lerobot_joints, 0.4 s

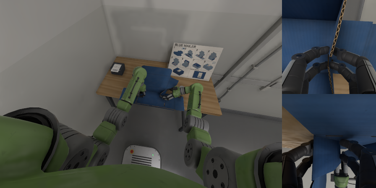R joints 15 19 28 41 98 -119 -149, 581 -114 902, 8 84 -53, -100 7 -5, 47, tips 18 -33 147, 18 30 147, -18 32 147, -18 -33 147. L joints -14 2 61 42 47 -130 -30, 538 81 907, 2 0 -100, 3 100 0, 0, tips 18 8 142, 18 -5 141, -18 -5 140, -18 7 141. Torso joints 744. Base. Head 8 56. Camera 90 9 1579, 56 8 -82, 14 -99 0
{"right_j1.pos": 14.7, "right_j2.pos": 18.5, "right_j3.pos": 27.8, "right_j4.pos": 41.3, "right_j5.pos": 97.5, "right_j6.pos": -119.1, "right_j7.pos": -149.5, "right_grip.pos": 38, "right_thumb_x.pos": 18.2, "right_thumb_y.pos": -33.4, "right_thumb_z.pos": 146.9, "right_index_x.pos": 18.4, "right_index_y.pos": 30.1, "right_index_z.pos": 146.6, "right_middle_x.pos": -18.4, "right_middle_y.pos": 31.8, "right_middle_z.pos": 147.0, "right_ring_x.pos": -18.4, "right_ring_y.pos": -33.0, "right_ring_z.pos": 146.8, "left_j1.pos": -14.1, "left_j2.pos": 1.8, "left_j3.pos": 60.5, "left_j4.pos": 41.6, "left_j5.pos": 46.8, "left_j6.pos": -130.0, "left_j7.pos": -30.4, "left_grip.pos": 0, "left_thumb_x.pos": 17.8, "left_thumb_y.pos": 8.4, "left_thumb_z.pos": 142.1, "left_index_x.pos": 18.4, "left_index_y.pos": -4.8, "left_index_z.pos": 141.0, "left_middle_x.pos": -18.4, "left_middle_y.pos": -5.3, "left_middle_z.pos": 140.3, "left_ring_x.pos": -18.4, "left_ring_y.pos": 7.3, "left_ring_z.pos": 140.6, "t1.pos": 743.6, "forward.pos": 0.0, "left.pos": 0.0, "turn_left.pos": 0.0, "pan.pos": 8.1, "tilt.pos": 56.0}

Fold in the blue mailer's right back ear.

{"right_j1.pos": 14.5, "right_j2.pos": 19.0, "right_j3.pos": 25.4, "right_j4.pos": 41.3, "right_j5.pos": 95.4, "right_j6.pos": -116.6, "right_j7.pos": -153.9, "right_grip.pos": 26, "right_thumb_x.pos": 18.7, "right_thumb_y.pos": -31.0, "right_thumb_z.pos": 146.4, "right_index_x.pos": 18.4, "right_index_y.pos": 20.5, "right_index_z.pos": 146.6, "right_middle_x.pos": -18.4, "right_middle_y.pos": 31.7, "right_middle_z.pos": 146.0, "right_ring_x.pos": -18.4, "right_ring_y.pos": -26.4, "right_ring_z.pos": 146.2, "left_j1.pos": -14.8, "left_j2.pos": 3.9, "left_j3.pos": 55.0, "left_j4.pos": 40.8, "left_j5.pos": 43.7, "left_j6.pos": -124.7, "left_j7.pos": -33.1, "left_grip.pos": 0, "left_thumb_x.pos": 18.5, "left_thumb_y.pos": -4.6, "left_thumb_z.pos": 135.6, "left_index_x.pos": 18.4, "left_index_y.pos": 14.9, "left_index_z.pos": 129.5, "left_middle_x.pos": -18.4, "left_middle_y.pos": 14.5, "left_middle_z.pos": 129.7, "left_ring_x.pos": -18.4, "left_ring_y.pos": -14.1, "left_ring_z.pos": 129.7, "t1.pos": 741.0, "forward.pos": 0.1, "left.pos": -0.1, "turn_left.pos": 0.0, "pan.pos": 8.0, "tilt.pos": 56.0}
